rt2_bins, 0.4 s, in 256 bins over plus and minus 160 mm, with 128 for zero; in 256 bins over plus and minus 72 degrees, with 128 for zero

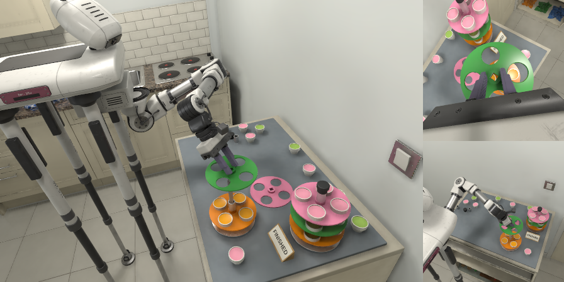R 516 -410 259, 38 -38 -84, -71 -70 0, 30. Base. Camera 372 -1018 808, 12 81 -58, 97 -23 -11

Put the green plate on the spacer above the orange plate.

0 121 122 126 128 128 128 254 128 128 128
